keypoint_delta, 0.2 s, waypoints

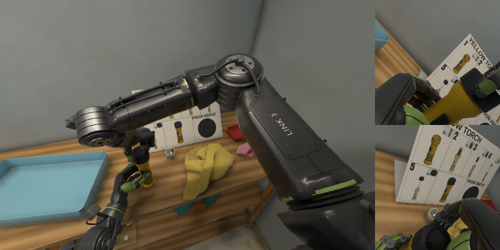R -157 377 328, 1 100 -1, 32 0 95, 50, tips 15 13 124, 24 79 125, 6 78 125, -10 40 61, -21 40 55. L -158 460 323, 73 0 68, 68 0 -73, 34, tips 15 -25 124, 22 -74 125, 4 -74 125, -12 -74 122, -28 -70 109. Base. Head -22 38. Camera 553, 0 62 79, 100 0 0

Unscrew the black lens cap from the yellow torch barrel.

R501500500526501513471500491t502526495i499487498m500488497r500500498l500501498 L500501500490499511510499489t502461483i499521494m500512497r500506499l500502500 B500500500
